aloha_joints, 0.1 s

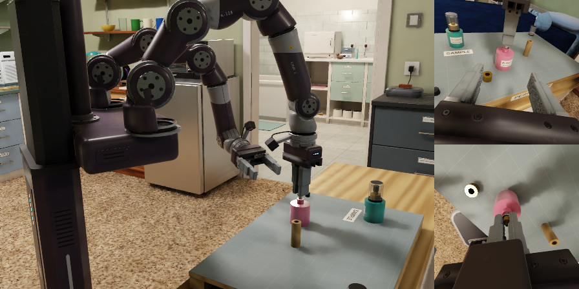R joints 20 33 28 99 1 20 -21, 407 -315 794, 0 0 -100, 1 -100 0, 11. L joints -21 60 35 74 -74 -73 -170, 409 -161 798, -3 -97 -24, -100 4 -1, 72. Torso joints 659. Base. Camera -282 -1084 1189, 48 84 -26, 86 -50 -2
[-0.358, 1.046, 0.616, 1.285, -1.297, -1.270, -2.963, 0.77, 0.351, 0.579, 0.488, 1.727, 0.010, 0.348, -0.369, 0.12, 0.659, 0.000, 0.000, 0.000]

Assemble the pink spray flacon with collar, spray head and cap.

[-0.358, 1.047, 0.616, 1.284, -1.298, -1.270, -2.963, 0.77, 0.351, 0.599, 0.499, 1.719, 0.011, 0.322, -0.370, 0.09, 0.659, 0.000, 0.000, 0.000]
